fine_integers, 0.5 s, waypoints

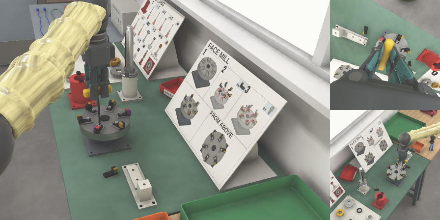R 750 -75 214, 0 0 -100, -10 99 0, 17. Camera 570 -916 700, 35 76 -54, 92 -39 5
75049,-7517,21421,-1572,31340,15,1667

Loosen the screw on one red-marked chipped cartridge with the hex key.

74896,-7398,21496,12549,28775,-46,0
